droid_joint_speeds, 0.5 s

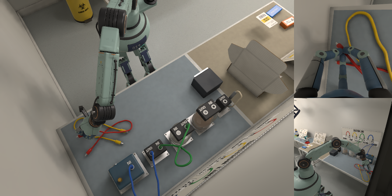R joints 40 53 67 -37 47 -82, 412 -551 62, -19 -54 -82, 33 75 -57, 3, tips 0 -9 145, 10 2 146, -8 4 146. Torso joints 243. Base. Camera 785 -415 991, -35 22 -91, 57 82 -2

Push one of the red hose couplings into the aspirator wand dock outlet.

[-0.26, -0.71, 1.06, -0.65, -0.36, 1.06, 1.00, 0.000, 0.000, 0.000, 0.000, 0.000, 0.000, 0.000, 0.000, 0.000, 0.000, 0.000, 0.000, 0.000]
